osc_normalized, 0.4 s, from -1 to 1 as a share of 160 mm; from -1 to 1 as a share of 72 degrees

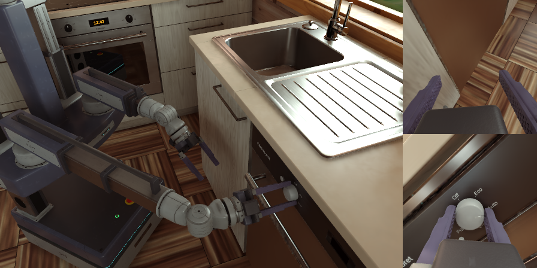R 925 -86 789, 71 71 0, 49 -49 -72, 39. L 623 54 628, 72 -15 -68, -20 -98 0, 80. Camera 1005 -669 1437, -38 69 -62, 89 45 -5

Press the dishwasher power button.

[0.000, 0.000, 0.000, 0.000, 0.000, 0.000, -0.27, 0.000, 0.000, 0.000, 0.000, 0.000, 0.000, -1.00]
